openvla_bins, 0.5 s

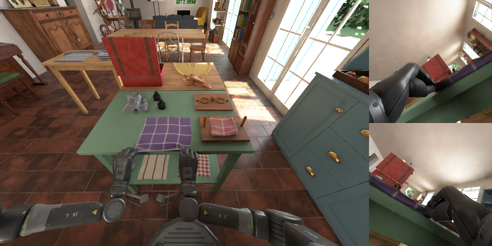R -3 133 576, -2 -36 93, 0 -93 -36, 0, tips 15 41 125, 21 49 125, 4 51 126, -13 47 121, -28 49 109. L -230 134 574, 1 -36 93, 0 93 36, 0, tips 15 -41 126, 22 -52 126, 4 -49 125, -13 -47 122, -28 -49 109. Base. Head 0 40. Camera 528, 0 -70 -71

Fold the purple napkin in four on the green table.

128 118 125 117 127 127 0 128 131 127 128 126 127 128 127 127 128 128 128 128 128 128 128 119 124 117 129 129 0 128 124 126 128 130 127 128 129 127 128 128 128 128 128 128 128 128 128 128 128
